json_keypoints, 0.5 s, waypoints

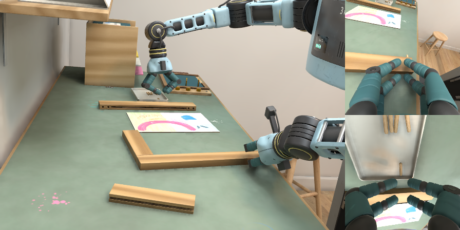R 458 -421 29, -18 16 -97, -97 -21 14, 16, tips 19 -16 109, 19 16 109, -19 16 109, -19 -16 109. L 276 54 29, 2 -84 -54, -97 -14 18, 4, tips 19 10 131, 19 -10 131, -19 -10 131, -19 10 131. Base. Camera 645 892 396, -16 -94 -31, -99 14 10
{"right": {"points": [479.0, -439.9, 145.3, 475.2, -417.3, 26.1, 440.5, -424.7, 31.2], "thumb": [18.6, -16.0, 109.4], "index": [18.6, 16.1, 109.2], "middle": [-18.6, 16.1, 109.4], "ring": [-18.6, -15.9, 109.5]}, "left": {"points": [272.9, 154.9, 93.5, 264.0, 52.0, 31.1, 287.7, 55.4, 26.8], "thumb": [18.7, 10.3, 131.0], "index": [18.6, -10.2, 131.2], "middle": [-18.6, -10.1, 130.7], "ring": [-18.6, 10.2, 131.2]}, "base": [0.0, 0.0, 0.000]}

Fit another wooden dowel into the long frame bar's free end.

{"right": {"points": [481.0, -441.9, 119.9, 476.7, -419.3, 0.8, 442.0, -426.8, 6.0], "thumb": [18.6, -16.0, 109.3], "index": [18.6, 16.6, 109.9], "middle": [-18.6, 16.2, 109.3], "ring": [-18.6, -16.0, 109.4]}, "left": {"points": [272.8, 155.1, 93.0, 264.2, 52.3, 30.5, 287.9, 55.7, 26.4], "thumb": [18.7, 10.1, 131.2], "index": [18.6, -10.1, 131.7], "middle": [-18.6, -13.0, 131.9], "ring": [-18.6, 10.7, 131.0]}, "base": [0.0, 0.2, 0.000]}
